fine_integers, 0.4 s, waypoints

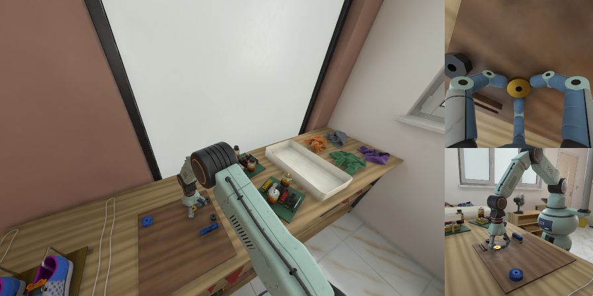R 554 109 8, -1 0 -100, -9 100 0, 42, tips 0 -29 132, 25 14 132, -25 14 132. Base. Camera 49 172 780, 73 -36 -58, -44 -90 0
55383,10854,819,1482,-31262,55,4165,0,-2943,13187,2481,1419,13245,-2459,1435,13219,0,0,0

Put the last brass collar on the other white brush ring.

55385,10862,626,1481,-31283,52,2944,0,-2373,13285,1949,1151,13292,-1925,1164,13263,18,4,0
